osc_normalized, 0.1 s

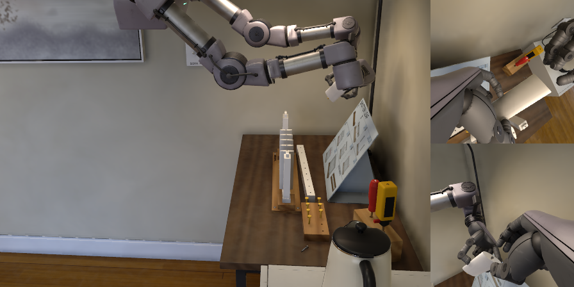R 618 -11 459, -27 77 -58, 74 55 39, 28, tips 15 25 124, 22 68 125, 5 68 125, -11 40 66, -27 38 60. L 583 76 393, -65 -57 -50, -70 21 68, 25, tips 15 -21 108, 24 -76 110, 5 -45 63, -12 -43 55, -28 -41 51. Base. Camera 500 -1547 853, -19 91 -37, 98 19 -3

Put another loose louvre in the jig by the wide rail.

[-0.010, 0.044, -0.019, 0.014, 0.001, 0.000, 0.42, 0.000, 0.000, 0.000, 0.000, 0.000, 0.000, 0.000, 0.000, 0.000, 0.000, 0.000, 0.000, 0.000, 0.000, 0.000, 0.000, 0.000, 0.000, 0.000, 0.000, 0.000, 0.80, 0.000, 0.000, 0.000, 0.000, 0.000, 0.000, 0.000, 0.000, 0.000, 0.000, 0.000, 0.000, 0.000, 0.000, 0.000, 0.000, 0.000, 0.000]
